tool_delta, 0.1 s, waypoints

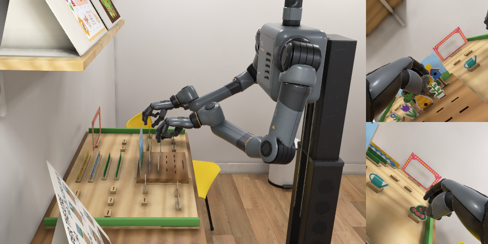R -129 627 1856, -40 91 -6, -90 -41 -13, 21, tips 17 36 124, 26 73 125, 6 73 125, -12 33 67. L -55 590 1552, -48 88 0, 88 48 -3, 0, tips 22 -58 113, 25 -69 125, 6 -65 128, -12 -33 68. Base. Camera 704, 1 31 95, 100 -3 0

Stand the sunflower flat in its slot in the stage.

R500498506500499500501t500501500i500501500m500500500r500500500 L500499505500499501500t504482485i499513497m500509497r500500500 B500500500
